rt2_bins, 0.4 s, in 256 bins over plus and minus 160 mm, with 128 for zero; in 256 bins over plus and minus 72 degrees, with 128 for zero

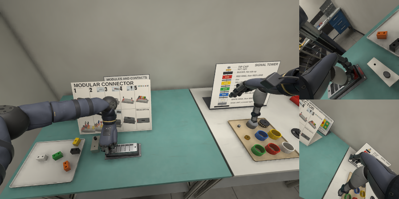R 408 -365 337, 0 0 -100, 100 0 0, 96, tips 15 -12 123, 21 106 124, 4 106 125, -13 107 122, -28 104 102. L 449 160 57, 0 0 -100, 99 -12 0, 13, tips 15 -33 124, 24 -59 125, 6 -63 125, -10 -43 56, -22 -42 51. Base. Head -6 43. Camera 133 -9 654, 73 -7 -68, -10 -99 0

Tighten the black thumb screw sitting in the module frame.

0 128 128 128 128 128 128 0 128 128 128 128 128 128 128 128 128 128 128 128 128 128 128 128 128 128 128 127 204 215 128 128 128 128 128 127 128 129 128 128 128 128 128 128 128 128 128 128 128 128
